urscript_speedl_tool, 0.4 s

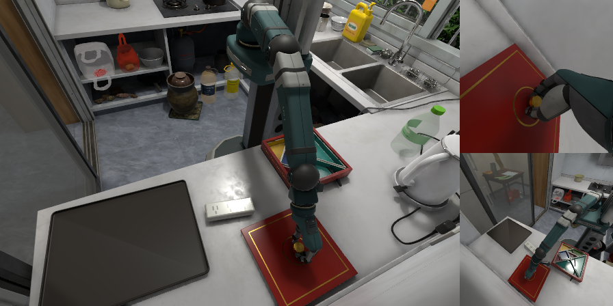R 242 698 241, -13 99 -5, 33 0 -94, 20, tips 15 28 124, 21 63 125, 4 63 125. Base. Camera 1494, 4 76 65, 100 -5 0

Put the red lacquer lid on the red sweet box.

speedl(in_tool([-0.012, -0.001, -0.090, 0.00, 0.00, 0.00]), a=5)
rq_move(242)
set_thumb([0.003, 0.003, -0.001])
set_index([0.000, 0.000, 0.000])
set_middle([0.000, -0.004, 0.001])
set_base([0.000, 0.000, 0.000])
